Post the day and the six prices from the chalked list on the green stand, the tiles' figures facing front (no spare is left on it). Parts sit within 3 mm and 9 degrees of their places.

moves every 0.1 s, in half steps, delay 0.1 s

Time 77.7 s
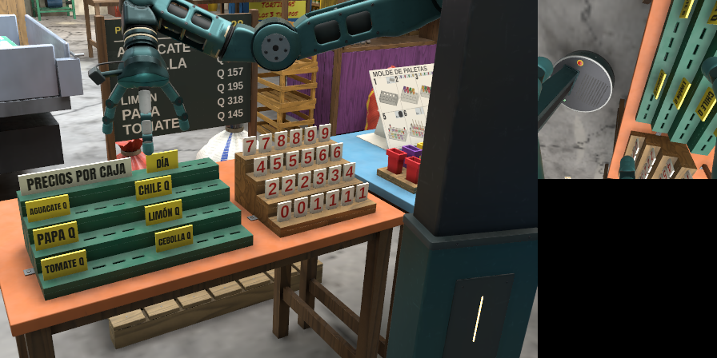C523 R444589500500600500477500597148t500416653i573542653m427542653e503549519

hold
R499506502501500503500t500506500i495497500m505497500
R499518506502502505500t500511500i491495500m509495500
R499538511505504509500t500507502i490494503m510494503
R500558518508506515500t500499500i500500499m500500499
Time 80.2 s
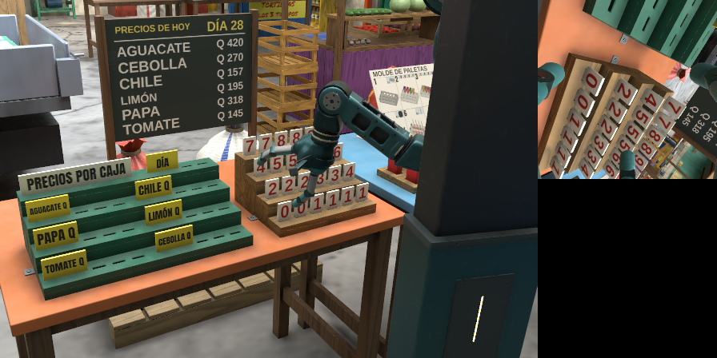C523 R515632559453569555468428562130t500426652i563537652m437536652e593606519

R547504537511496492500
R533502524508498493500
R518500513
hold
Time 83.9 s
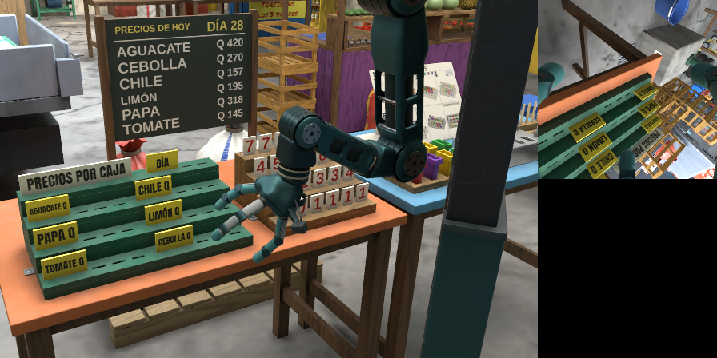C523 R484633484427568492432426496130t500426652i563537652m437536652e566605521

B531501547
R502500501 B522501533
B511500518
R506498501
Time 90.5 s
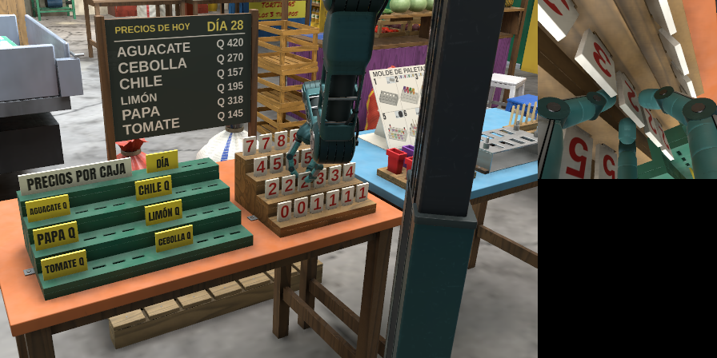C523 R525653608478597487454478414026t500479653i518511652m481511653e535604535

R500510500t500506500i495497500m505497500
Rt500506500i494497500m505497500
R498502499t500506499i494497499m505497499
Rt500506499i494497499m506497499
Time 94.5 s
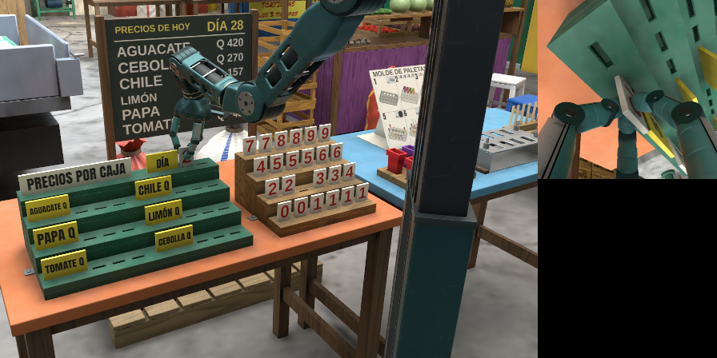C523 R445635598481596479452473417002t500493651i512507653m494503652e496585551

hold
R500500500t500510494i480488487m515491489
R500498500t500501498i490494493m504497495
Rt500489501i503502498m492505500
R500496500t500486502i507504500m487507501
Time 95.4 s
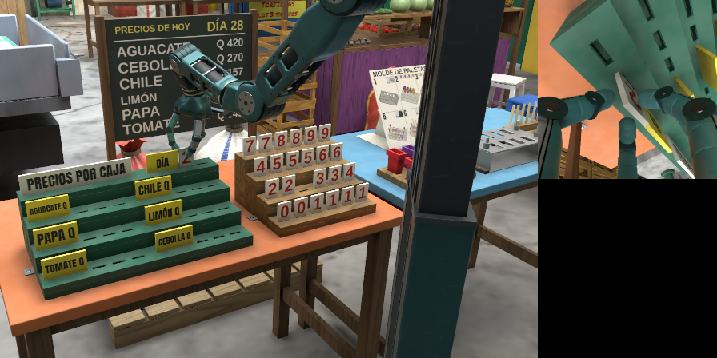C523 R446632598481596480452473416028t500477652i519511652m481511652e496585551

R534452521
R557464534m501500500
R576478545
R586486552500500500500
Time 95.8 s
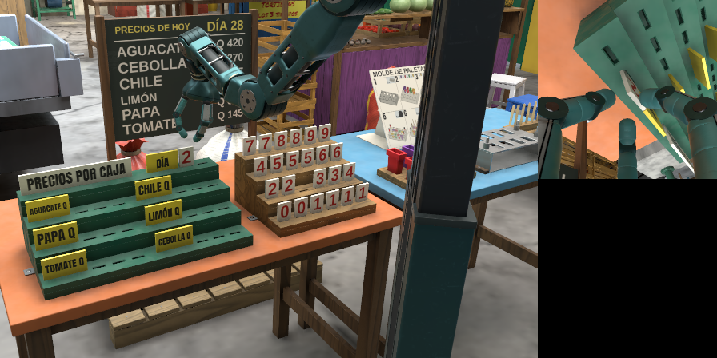C523 R452623602481596480452473416028t500478652i519511652m480511652e498585554

R589490555502500501500
R589490555504498502500
R590490553504498500500
R590490553506500501500
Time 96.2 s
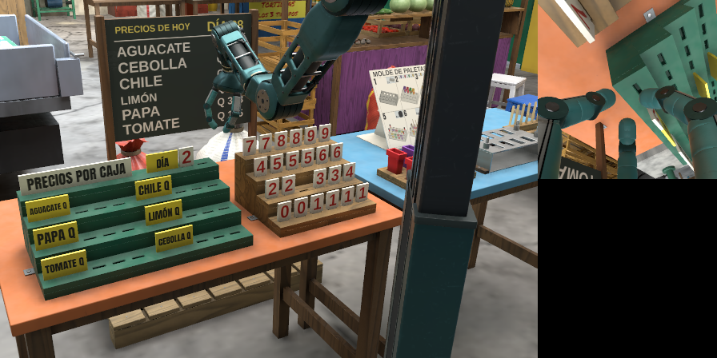C523 R471620613480596481453473416028t500478652i519511652m481511652e507586559

R588490552
R589490555504500502500
R589490555504498502500
R590492553504498500500
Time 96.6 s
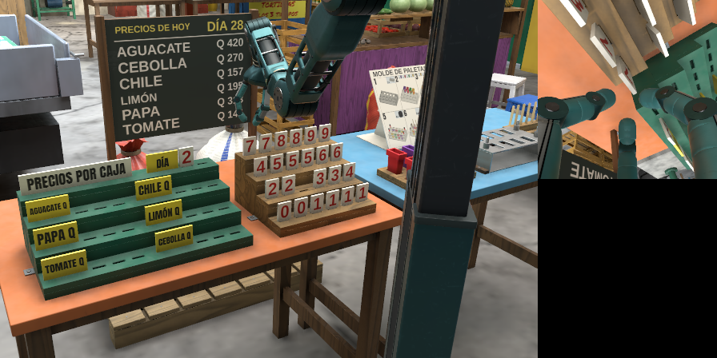C523 R491618625479596484453475415028t500478652i519511652m481511652e517586564

R589496555504500500500
R586506552
R576526545502500501500
R562544538
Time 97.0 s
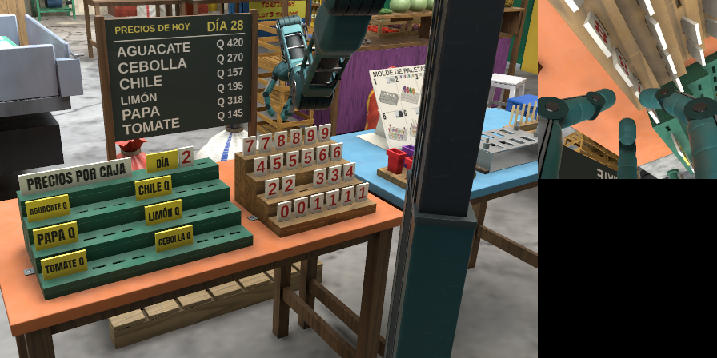C523 R510618636478597485454477414028t500478652i519511652m481511652e526583570

R537558524
R517560510
R505548503
R500532500
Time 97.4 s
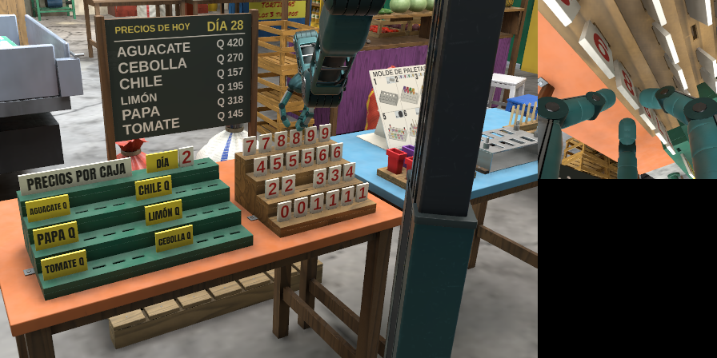C523 R520629642478596485455476414028t500478652i519511652m481511652e531583571

R499516497
hold
R500500500
hold
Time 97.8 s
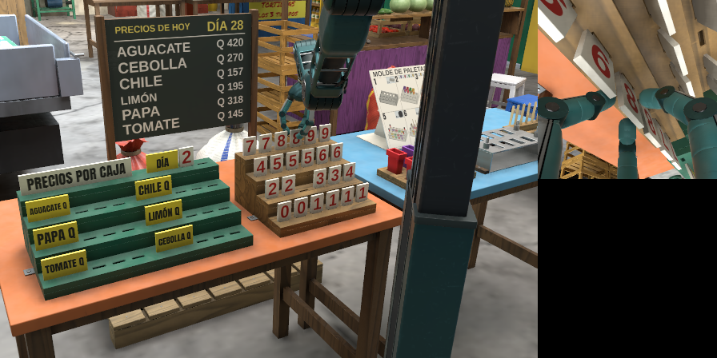C523 R520633642478597486454477414028t500478652i519511652m481511652e531584570

Rt500503500i498499500m502499500
R499504502502500501500t500505500i496498500m504498500
R499508502
R500508500t500505500i496498500m504498500
R500504500t500505500i496498500m504498500
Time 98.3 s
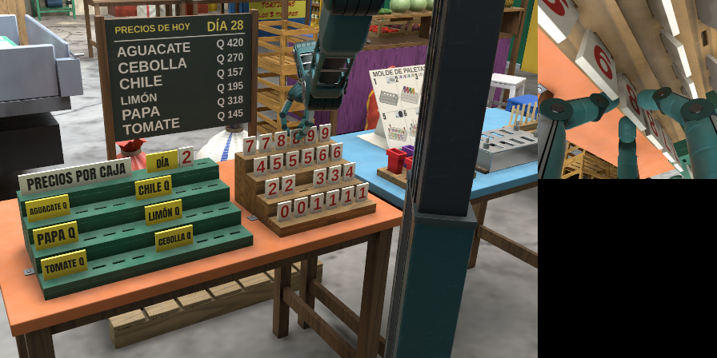C523 R520634642478597487454478414020t500482652i517510652m484509652e531584570

R500502500t500505500i496498500m504498500
Rt500505500i496498500m504498500
Rt500505500i496498500m504498500
R500498500t500501500i500500499m504498500
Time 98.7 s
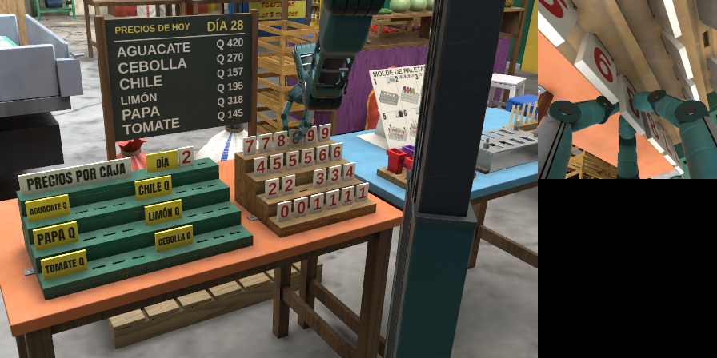C523 R520635642478597487454478414010t500488653i513507653m488507652e531584570

R500490500t500499500m505497500
R500476500m505497500
R498454499m505497500
R495434497t500507497i493496497m507496495
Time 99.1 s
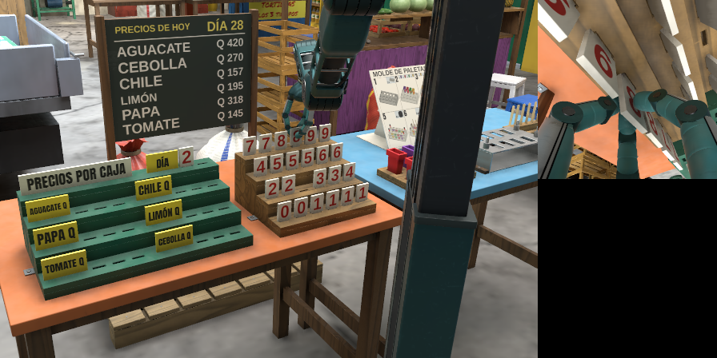C523 R520632642478597487454478414008t500488653i514508652m492505653e531584570

R483416490t500513494i485491492m514492490
R470412479t500516491i479488487m518489485
R447426466498500499500
R426446456
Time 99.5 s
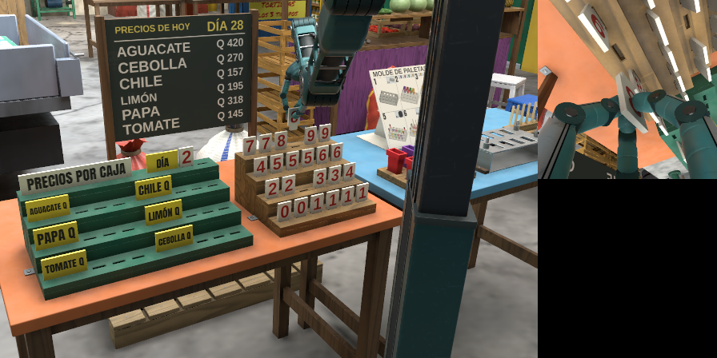C523 R516616640478597487454478414002t500492651i512507652m495503652e529582572

R414472448496500498500i481489488
R409492444m517490487
R409508444495500497500
R411516445
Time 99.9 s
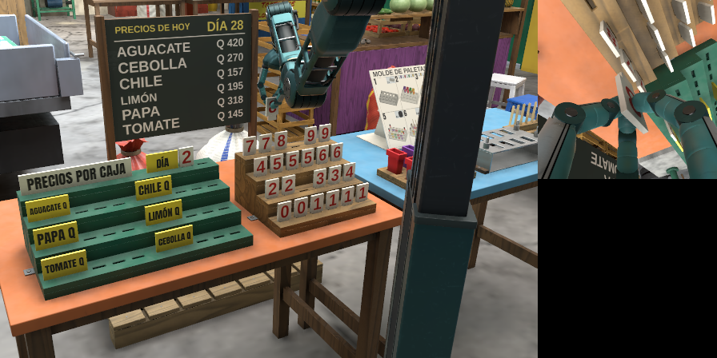C523 R499609630479597486454478414002t500493651i512507652m495503651e520583569

R413522446496500498500
R413526446496500498500
R413528446496500500500
R411528445496500500500
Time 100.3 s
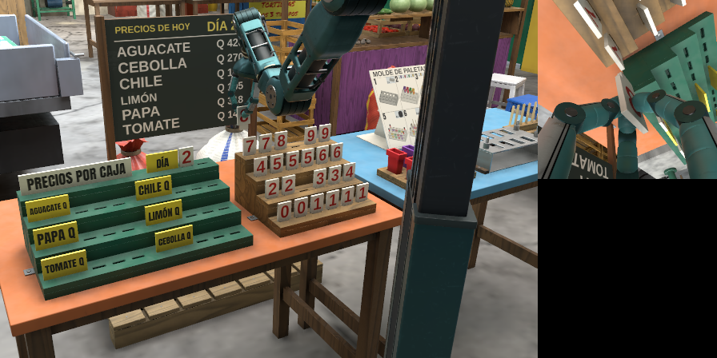C523 R480613618480597484453476415002t500493651i512507652m495503651e510585562

R413530446
R418534448498500499500
R438542462
R460546477
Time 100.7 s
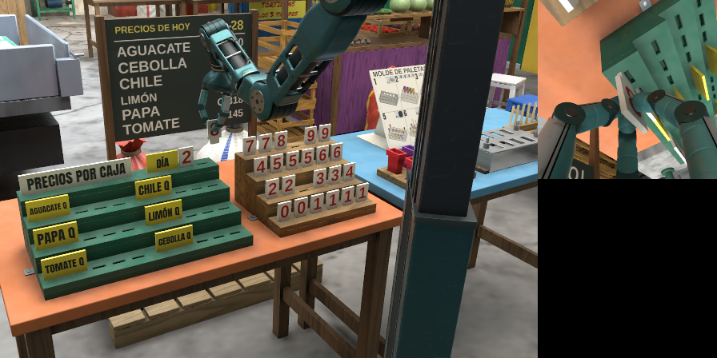C523 R461620607481597482453475415002t500493651i512507652m495503651e502586555

R482542487
R495530496
R500516500
hold
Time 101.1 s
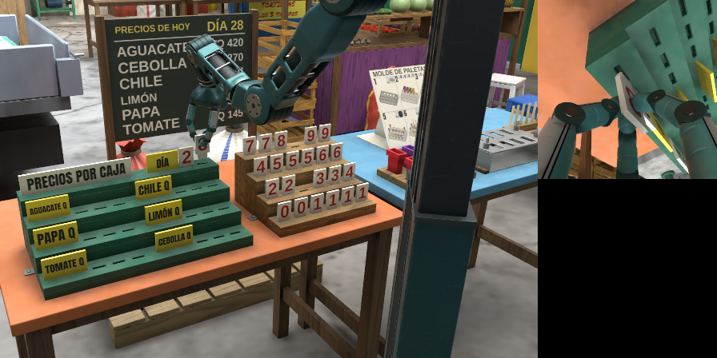C523 R455629603481596481453475415002t500493651i512507652m495503651e501587552

hold
hold
R500508500502502501500
R500516500503504504500
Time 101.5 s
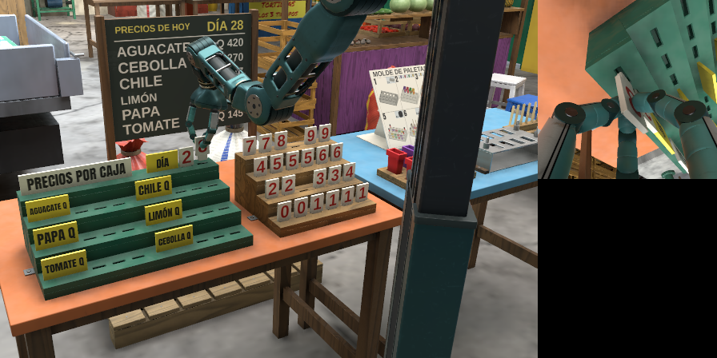C523 R455629603481596482453475415002t500493651i512507652m495503651e501587552

R501520498
R500520500
R500520500
R500516500
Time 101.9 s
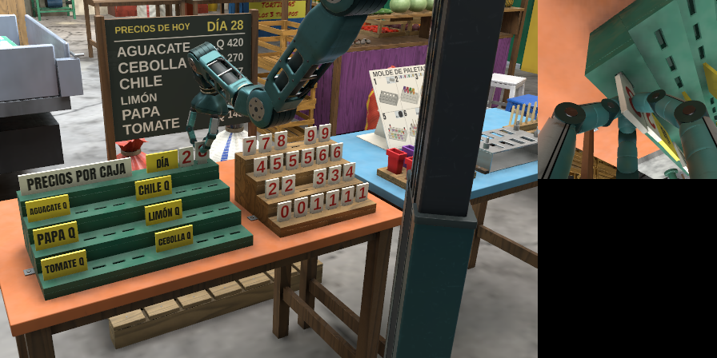C523 R455633603479596483452475416002t500493651i512507652m495503651e502589551

hold
hold
hold
hold
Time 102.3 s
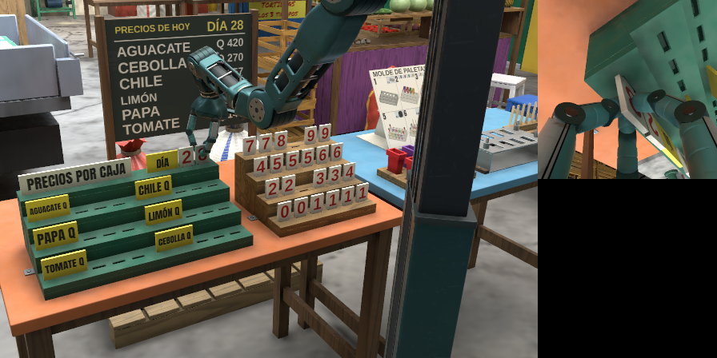C523 R455635603479596483452475416002t500493651i512507652m495503651e502589551

R500498500t500506495i487492492m510494492
Rt500495499i498499498m497502498
R500496500t500487502i506503501m487507501
R500486500t500486502i507504501m486508502
R500474500t500489502i507504501m487507502
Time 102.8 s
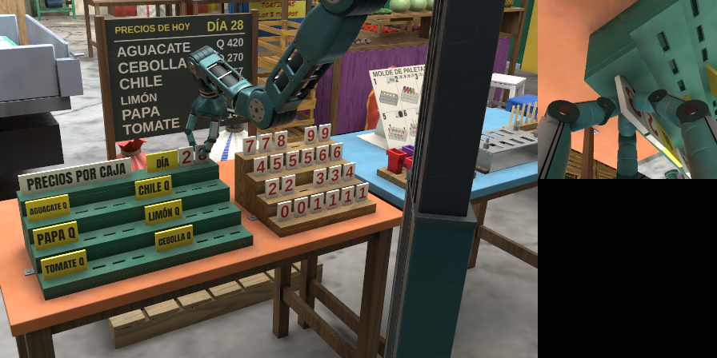C523 R455635603479596483452475416010t500487651i514508651m491505650e502589551

R502458501t500496500i503502500m495503501
R509444500
R527444504499500502500t500501500m501499500
R548456507498500504500
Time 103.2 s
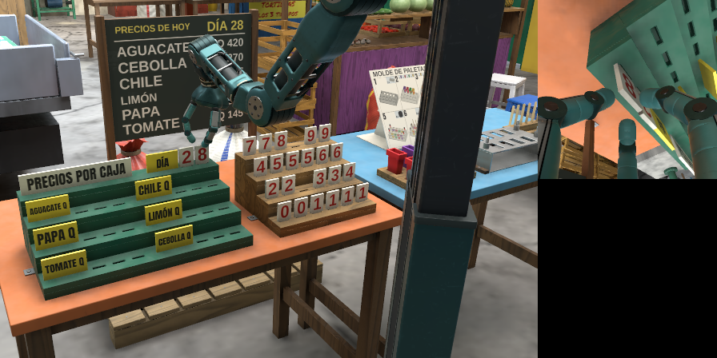C523 R456626603479596483452475416029t500477652i519511652m480512652e501588552

R573484510495500511500
R593510513491498518500
R602528513490498522500
R600540514490498522500
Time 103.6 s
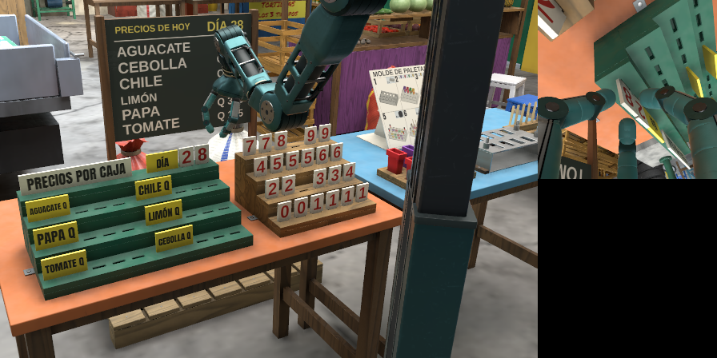C523 R470622605471594480455469417028t500478652i519511652m481511652e511592553

R593550513493498519500
R585554511495500515500
R561556507496500509500
R534554503
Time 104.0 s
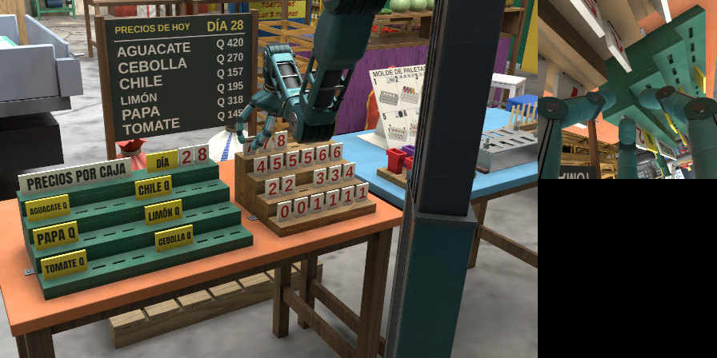C523 R490632608458587475461458418028t500478652i519511652m481511652e526597549

R514544502
R504532500
R500516500
hold
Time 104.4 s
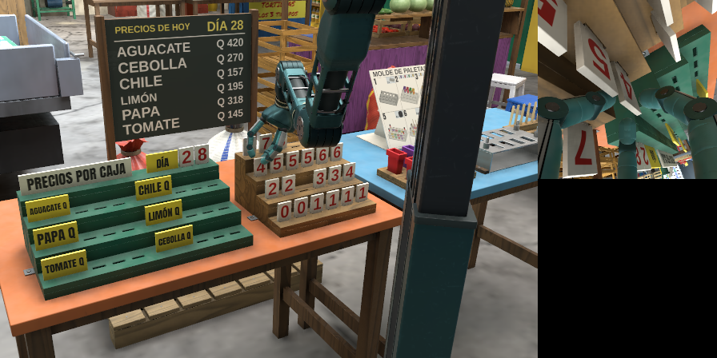C523 R495641608457586474462456419028t500478652i519511652m481511652e529599547

hold
R500504500t500503500i498499500m502499500
R498508499t500505500i496498500m504498500
R498508499t500505500
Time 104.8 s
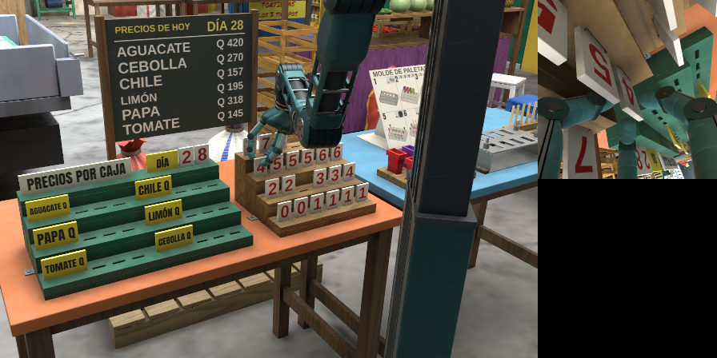C523 R495642608457587474462457419025t500480652i519511652m482510652e529599546

Rt500505500i496498500m504498500
R500502500t500505500i496498500m504498500
Rt500505500i496498500m504498500
Rt500505500i496498500m504498500
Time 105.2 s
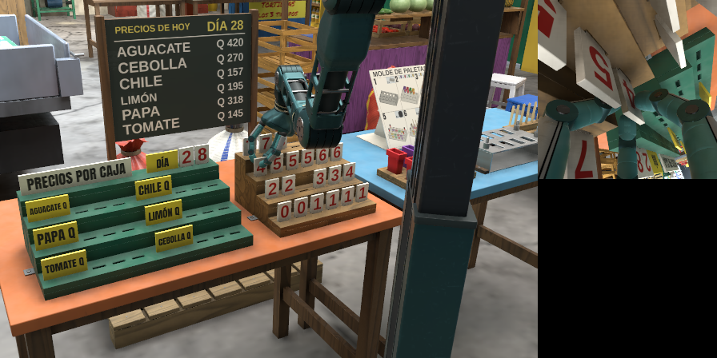C523 R495643608457587474462457419014t500486652i514508652m486508652e529599546

R500498500t500505500i496498500m504498500
R500488500t500500499i500500499m504497500
R500476500t500499500i500500499m505497500
R495458497m505497500
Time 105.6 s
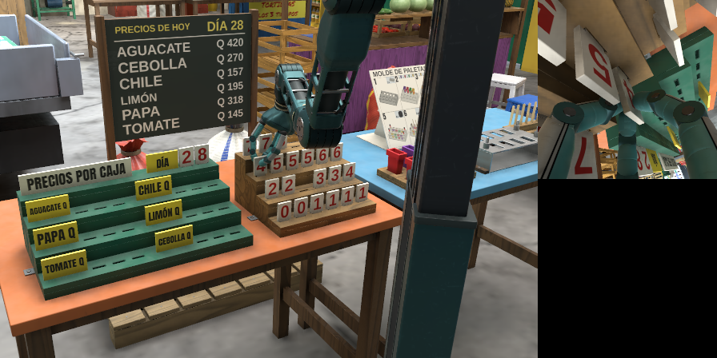C523 R495642608457587474461457419008t500489652i513508653m490506653e529599546

R486446491
R462446478t500506497i492495496m508496495
R435456460t500512493i485491491m514492489
R416470447t500515491i479488487m519489485
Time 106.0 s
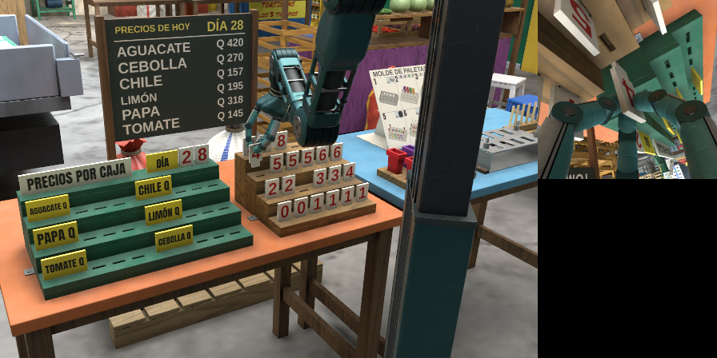C523 R489631605457587475461457418004t500491652i513507652m494503652e527598547

R408482441
R406486442498500499500
R406488442
R406486442497500501500i481489488
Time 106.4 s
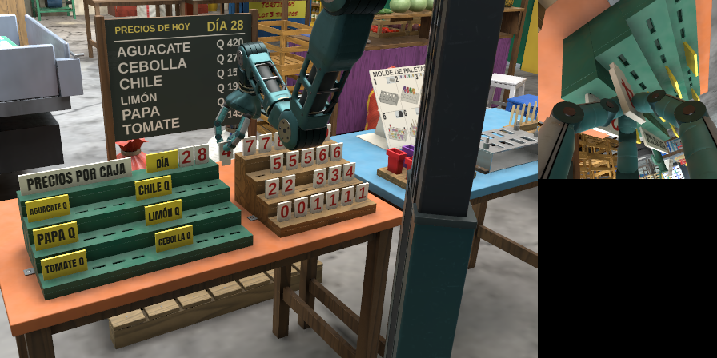C523 R469627593458587474461457419002t500492650i512507652m495503651e519599544

R406488442496500500500
R406488442
R406488442498500499500
R406488442498500499500
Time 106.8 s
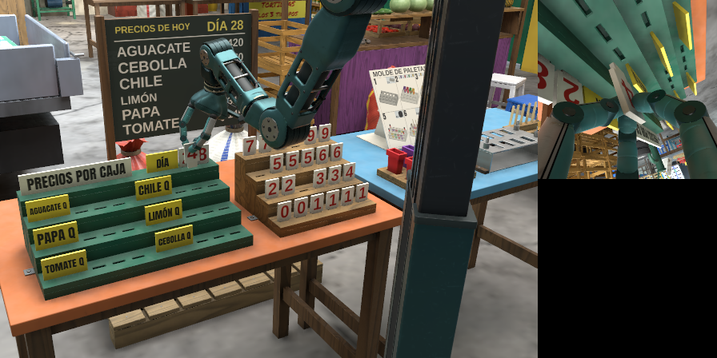C523 R449624580458587473461456419002t500492650i512507652m495503651e509597541

R406488442496498498500
R406486442
R406488442497500501500
R406492442
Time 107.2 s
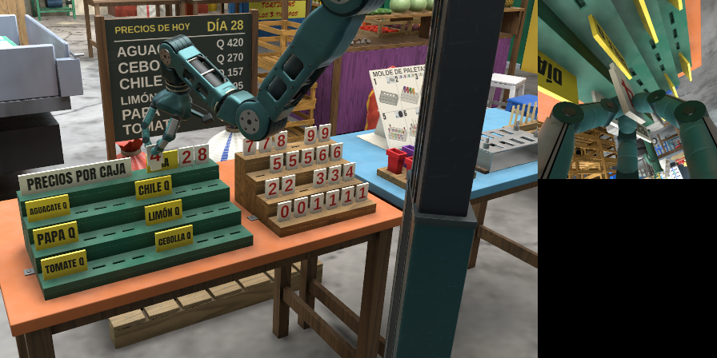C523 R428622568460587471461455420002t500492650i512507652m495503651e497592539

R406494442498500499500
R406500442498500499500
R408508441
R411524445
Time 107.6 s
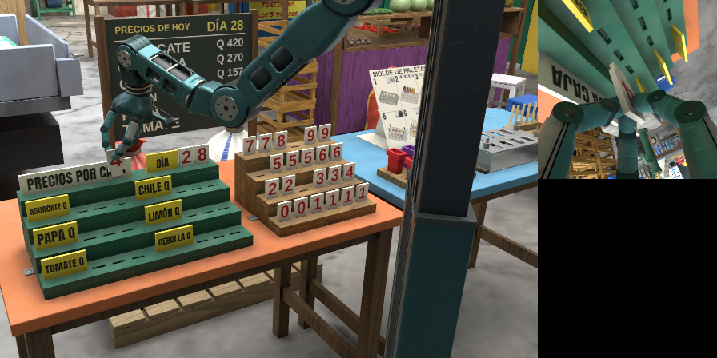C523 R407622556460587470460454421002t500492650i512507652m495503651e483583535

R417538450
R442554464
R466562479
R486554493
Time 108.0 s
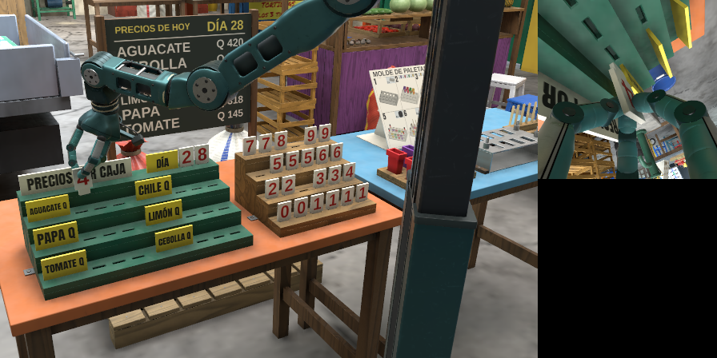C523 R392631546461587470460454421002t500492650i512507652m495503651e472573531

R496536498
R502520501
R502506501500500500500
hold
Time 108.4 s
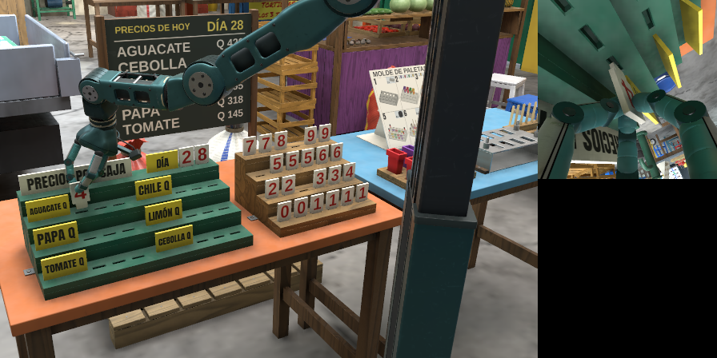C523 R391638545460586470460454421002t500492650i512507652m495503651e470570531

hold
R500504500498502504500
R500506500497504505500
R500508500
R499510502499500502500
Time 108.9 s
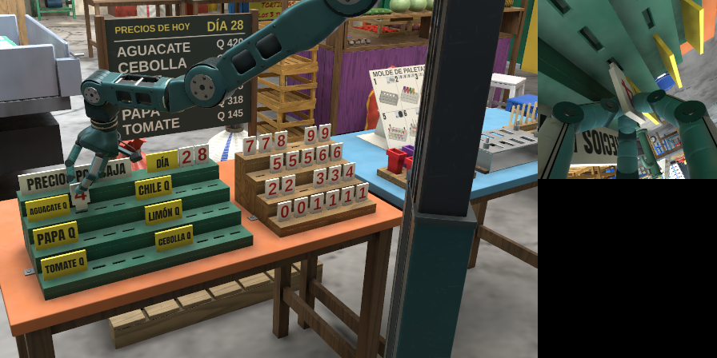C523 R391639545458585469460452422002t500492650i512507652m495503651e471572531

R500516500
R500518500
R500518500
R500514500
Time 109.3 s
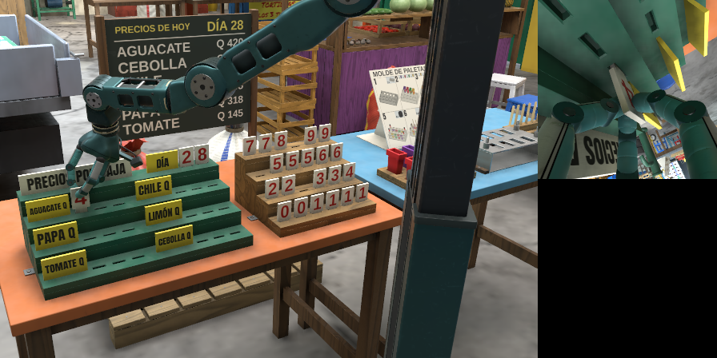C523 R391642545457585469461452422002t500492650i512507652m495503651e471571531

R500508500
hold
hold
R500500500m517490487
R500498500t500506496i487492492m510494492
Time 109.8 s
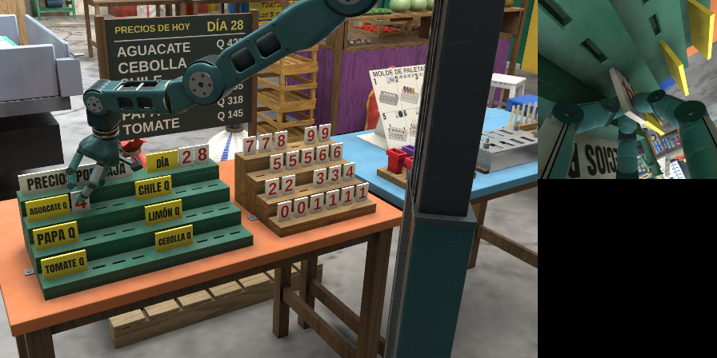C523 R391643545457585469461452422002t500492650i512507652m495503651e470570532

Rt500494500i498499498m497502498
R500496500t500487502i506503501m488507501
R500486500t500486503i507504501m486508502
R502474501t500489502i507504501m487507502
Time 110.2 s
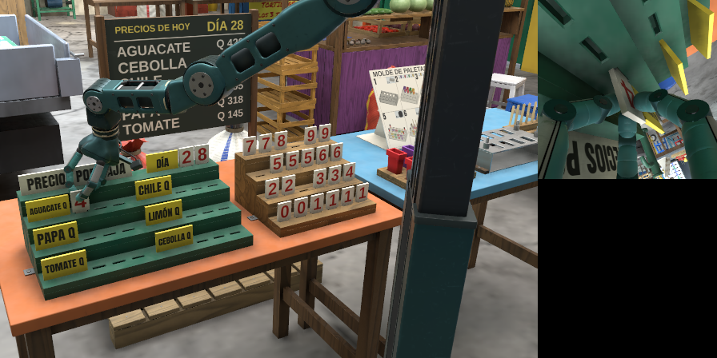C523 R391643545457585469460452422015t500483651i515509652m488507651e470571532

R507462503t500497500i503502500m495503501
R520454509
R547462522t500501500
R577474534
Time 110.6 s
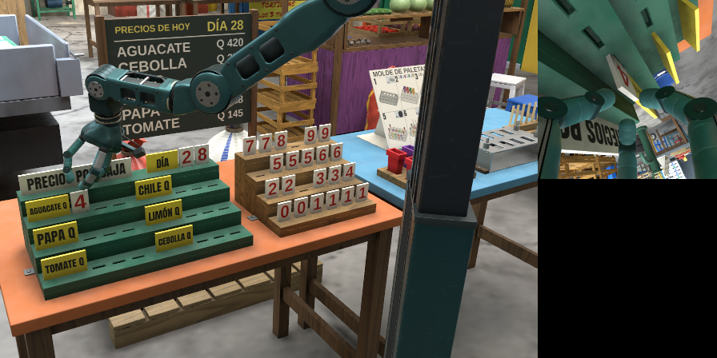C523 R394634547457585469461452422029t500478652i519511652m480511652e474575531

R596490541501500498500
R602500546502500496500
R602506546503498495500
R602506546504498495500m501500500
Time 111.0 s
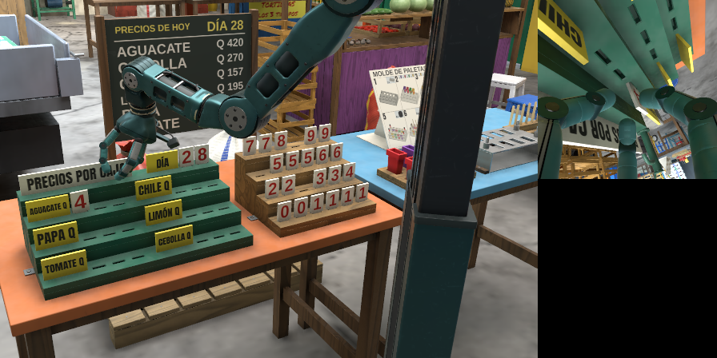C523 R414632556458586470460453421028t500478652i519511652m480511652e488588533

R602508546504500495500
R600508545504500495500
R600506545505498494500
R600506545505498494500
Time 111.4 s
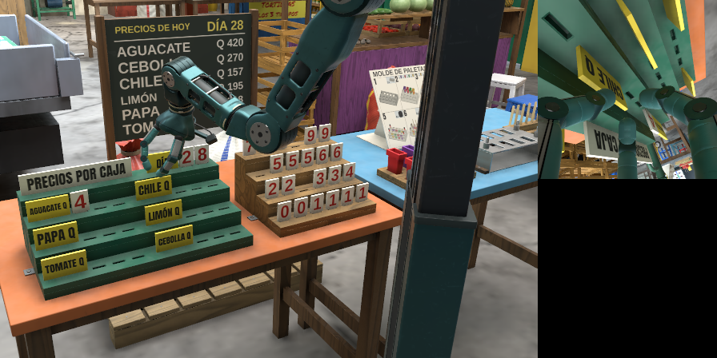C523 R436634565461588473459457420028t500478652i519511652m481511652e502596533

R600506545507500494500
R601506543507500494500
R601506543505498494500
R600506545505498494500
